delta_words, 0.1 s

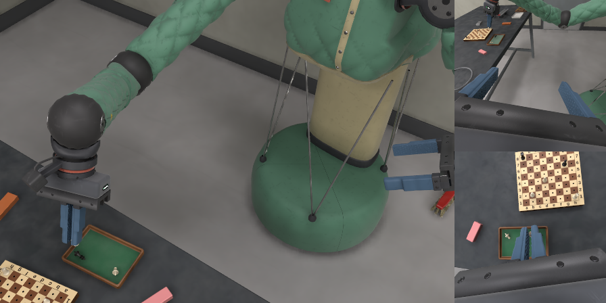R -268 714 443, -14 87 -48, -96 0 28, 6. L 293 629 531, -87 43 25, 40 29 87, 110. Camera 804, 0 74 67, 100 0 0

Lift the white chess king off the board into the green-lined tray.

R right 31 down 21 away 18 tipaway 4 ccw 2 tipright 1 close 2 L right 0 tipaway 0
